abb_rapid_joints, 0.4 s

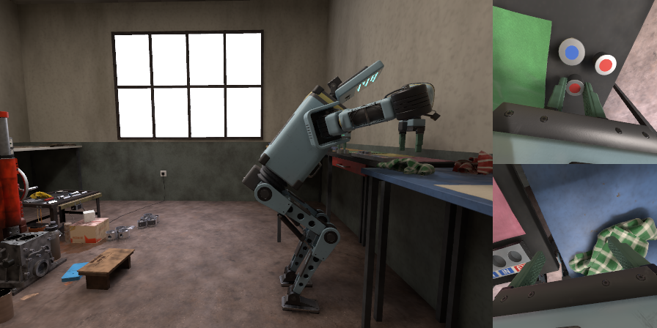R joints 145 61 -89 126 -74 98 -114, 423 -264 870, 0 0 -100, 0 -100 0, 110. L joints 128 99 -79 121 96 -100 -65, 364 499 826, 1 0 -100, -100 -5 -1, 29. Torso joints 235. Base. Camera -177 -1365 921, -9 99 -11, 100 9 0
T_ROB_R: MoveAbsJ [144.8,61.1,-89.4,125.7,-73.8,97.8,-114.2], vmax, fine, tool0;
T_ROB_R: g_MoveTo 110.0;
T_ROB_L: MoveAbsJ [127.8,98.9,-78.6,120.6,95.8,-99.7,-65.0], vmax, fine, tool0;
T_ROB_L: g_MoveTo 29.0;
Set_torso [234.6];
Set_base [0.0,0.0,0.0];

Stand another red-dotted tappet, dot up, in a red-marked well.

T_ROB_L: MoveAbsJ [128.9,98.0,-75.7,119.8,97.6,-103.3,-64.6], vmax, fine, tool0;
T_ROB_L: g_MoveTo 25.3;
Set_base [-0.1,0.2,0.0];
